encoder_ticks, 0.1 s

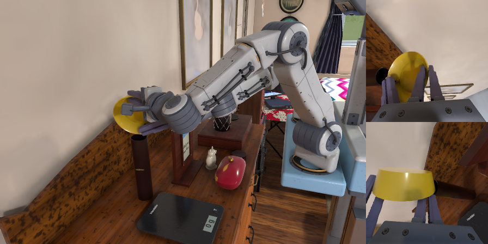R joints -65 58 41 -68 56 -20, 765 379 247, 91 12 -39, -34 -32 -88, 4. L joints 49 26 95 91 81 146, 787 390 351, 84 -54 -7, 3 -8 100, 10. Torso joints 918. Camera 388 981 554, 36 -85 -38, -93 -37 -4
1313,2711,2512,1269,2687,1815,4,2604,2348,3126,3087,2969,3711,10,918

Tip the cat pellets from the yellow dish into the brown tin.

1312,2708,2514,1271,2686,1817,7,2602,2349,3119,3083,2965,3714,0,918
